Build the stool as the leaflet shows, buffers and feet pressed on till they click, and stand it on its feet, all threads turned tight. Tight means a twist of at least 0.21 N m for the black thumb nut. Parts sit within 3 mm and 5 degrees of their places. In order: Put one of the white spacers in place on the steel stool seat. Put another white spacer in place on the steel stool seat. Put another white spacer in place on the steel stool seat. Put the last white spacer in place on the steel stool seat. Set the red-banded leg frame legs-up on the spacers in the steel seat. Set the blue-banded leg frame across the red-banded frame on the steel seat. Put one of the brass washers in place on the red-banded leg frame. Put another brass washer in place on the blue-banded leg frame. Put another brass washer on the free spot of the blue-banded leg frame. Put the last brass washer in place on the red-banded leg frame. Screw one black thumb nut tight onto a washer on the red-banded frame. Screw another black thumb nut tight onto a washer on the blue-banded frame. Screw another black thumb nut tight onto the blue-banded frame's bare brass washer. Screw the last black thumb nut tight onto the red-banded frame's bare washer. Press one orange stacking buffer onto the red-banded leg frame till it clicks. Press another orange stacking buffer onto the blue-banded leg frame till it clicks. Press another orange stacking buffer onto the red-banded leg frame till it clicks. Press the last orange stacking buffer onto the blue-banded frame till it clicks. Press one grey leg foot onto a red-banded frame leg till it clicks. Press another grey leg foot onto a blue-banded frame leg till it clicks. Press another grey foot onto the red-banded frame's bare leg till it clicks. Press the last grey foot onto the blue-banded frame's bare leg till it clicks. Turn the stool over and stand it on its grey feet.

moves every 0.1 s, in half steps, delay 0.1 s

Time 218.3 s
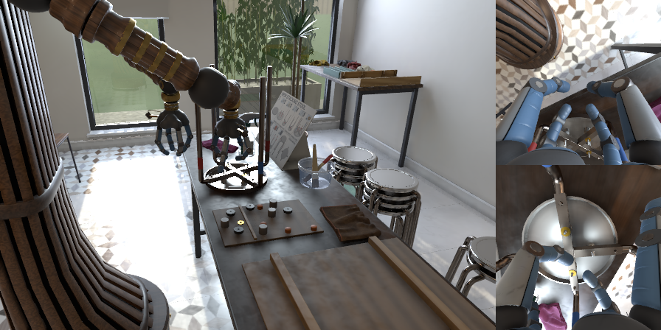C524 R488649592501600500406501533031t500475663i644500659m500525663r355500658e478558486 L427648619501600500448500586052t500536679i536500679m500465679r464500679e355543686

R494500389500530503500i501500499e491528395
R491500388498522501500e488522398
R489502389498514501500e484516398
R489502389498508501500e482510400
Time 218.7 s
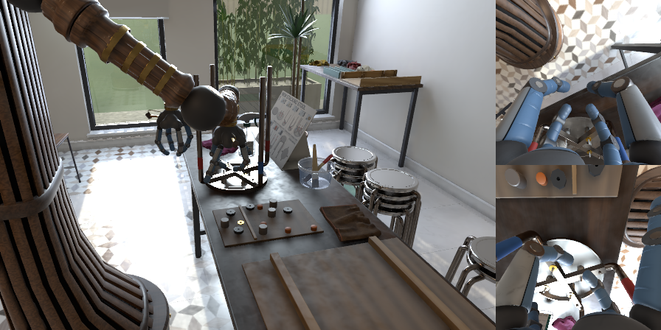C524 R487649571500600501414500552031t500475663i646500657m500525663r354500657e476562467 L427648619501600500448500586052t500536679i536500679m500465679r464500679e355543686

R493502387
R503504387497498502500
R517506390497496502500
R532510393498494501500
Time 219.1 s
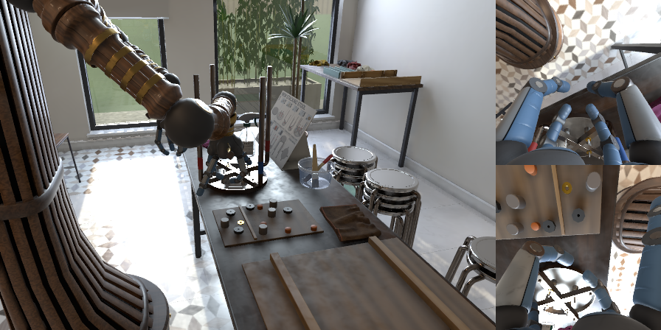C524 R487650544500600501416500555031t500475663i646500657m500525663r354500657e470563438 L427647619501600500448500586052t500536679i536500679m500465679r464500679e355543686

R541514396498494501500
R544522407498494501500
R541532416498494501500
R530538442
